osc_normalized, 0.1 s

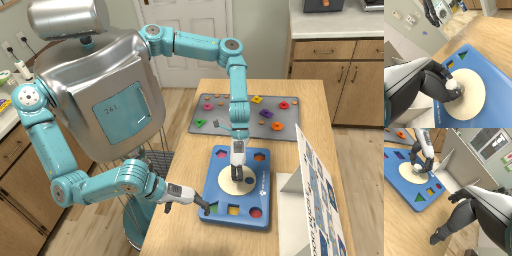R 542 -74 162, 0 0 -100, 70 71 0, 96, tips 15 -12 123, 21 106 124, 4 106 125. L 520 175 80, 0 0 -100, -67 74 0, 32, tips 24 -22 124, 24 -72 126, 4 -68 126. Base. Camera 931 -263 883, -60 41 -68, 66 74 -14

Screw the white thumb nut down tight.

[0.000, 0.000, 0.000, 0.000, 0.000, 0.000, -1.00, 0.000, 0.000, 0.000, 0.000, 0.000, 0.000, 0.000, 0.000, 0.000, 0.000, 0.000, 0.000, 0.000, 0.000, 0.000, 0.09, -0.016, 0.012, 0.000, 0.000, -0.010, -0.003, 0.003, -0.027, -0.003, 0.000, 0.000, 0.000]
